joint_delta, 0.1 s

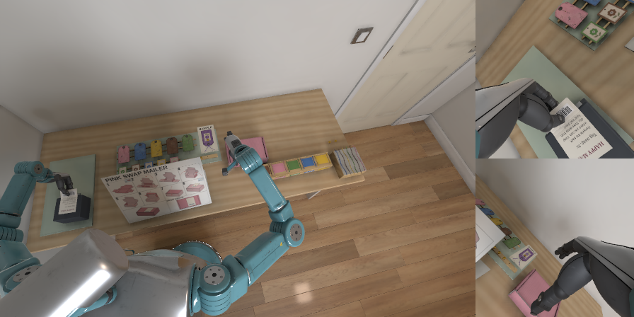R joints 52 54 -29 110 59 -75 17, 533 -280 316, 16 6 -99, 93 34 17, 96, tips 15 -12 123, 21 106 124, 4 106 125. L joints 43 59 -40 67 67 -85 7, 411 507 92, -60 -10 -79, -78 -13 61, 0, tips 15 -36 124, 21 -49 124, 4 -51 123. Torso joints 388. Base. Camera 118 -287 1151, 41 -2 -91, 0 -100 2

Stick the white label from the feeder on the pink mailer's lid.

R501498499498499500499500t500501500i501500500m500500500 L507496501493498502497500t502487496i500504498m500500500 B500500500
